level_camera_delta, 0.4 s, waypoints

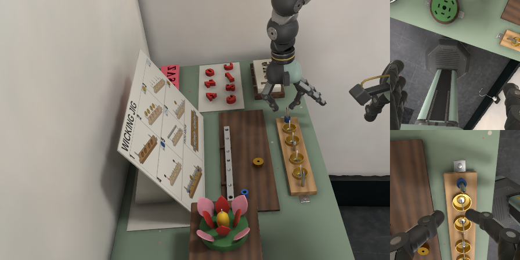R 167 704 931, 3 100 -1, 100 -3 0, 27, tips 0 -23 145, 23 98 133, 0 21 146, -23 102 130. L 268 465 494, 0 100 0, -22 0 98, 126, tips 0 76 145, 23 -74 147, 0 -74 147, -23 -74 147. Base. Camera 800, -8 63 77, 99 12 0

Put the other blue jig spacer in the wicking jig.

R440516394500550500501t500500500i500505496m500500500r500500500 L500500500 B500500500
